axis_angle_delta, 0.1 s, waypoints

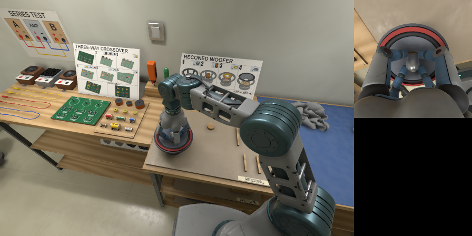R 404 262 95, 0 0 -100, -91 -42 0, 41, tips 0 -30 157, 30 0 158, 0 30 158, -30 0 157. Base. Camera 17 177 654, 66 12 -75, 18 -98 0

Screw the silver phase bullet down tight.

position: 0.0 0.0 0.0; rotation: -0.03 0.00 1.00 2.5; gripper: 4.1; thumb: 0.0 0.0 0.0; index: -0.1 0.0 -0.1; middle: 0.0 0.0 0.0; ring: 0.0 0.0 0.0
base: 0.0 0.0 0.0
